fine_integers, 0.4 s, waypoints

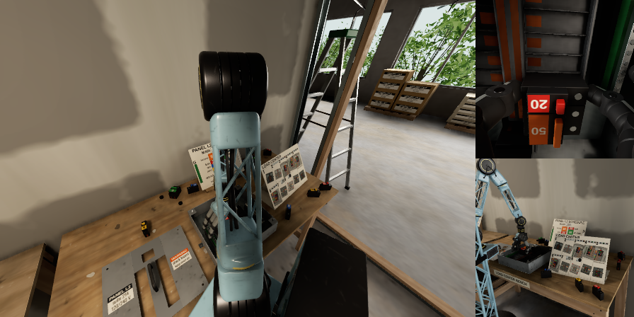R 323 -258 84, 3 6 -100, 35 93 7, 71, tips 0 -48 176, 30 94 176, 0 46 178, -30 95 177. Base. Camera -13 129 835, 44 -70 -56, -84 -53 0
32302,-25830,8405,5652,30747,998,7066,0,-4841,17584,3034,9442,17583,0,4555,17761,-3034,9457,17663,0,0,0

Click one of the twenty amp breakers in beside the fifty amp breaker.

32471,-25723,9205,5656,30807,1056,7479,0,-5170,17636,3034,9542,17532,0,4814,17739,-3034,9552,17616,-15,0,-3
